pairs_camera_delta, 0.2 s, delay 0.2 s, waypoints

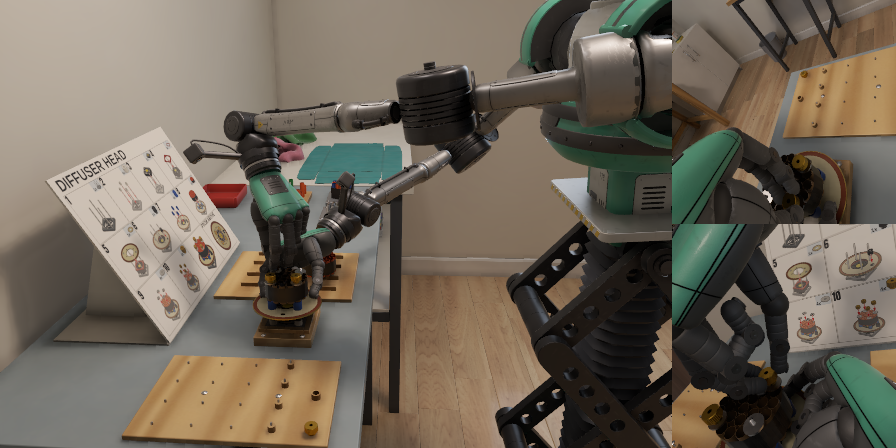R -76 109 936, -7 77 -63, -100 -2 9, 44, tips 18 6 125, 16 87 126, 6 44 72, -10 41 64, -21 39 58. L -98 58 919, 2 94 34, -53 -28 80, 8, tips 16 -35 124, 23 -58 125, 6 -58 125, -10 -43 56, -22 -42 50. Base. Camera 1296, -2 -94 -34

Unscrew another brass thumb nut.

R: position x=+0 y=+2 z=+1 rotation rx=+0.1 ry=+0.2 rz=-0.4 grip=+1 thumb thumb_x=-3 thumb_y=+0 thumb_z=+0 index index_x=-1 index_y=+1 index_z=+0 middle middle_x=+0 middle_y=+0 middle_z=+0 ring ring_x=+0 ring_y=+0 ring_z=-2 little little_x=+0 little_y=+0 little_z=+0 | L: position x=+0 y=+0 z=+0 rotation rx=+0.3 ry=+21.8 rz=+7.7 grip=+6 thumb thumb_x=-1 thumb_y=+4 thumb_z=+0 index index_x=+0 index_y=-3 index_z=+0 middle middle_x=+0 middle_y=-3 middle_z=+0 ring ring_x=+0 ring_y=+0 ring_z=+0 little little_x=+1 little_y=+1 little_z=+2 | base forward=+0 left=+1 turn_left=+0.0
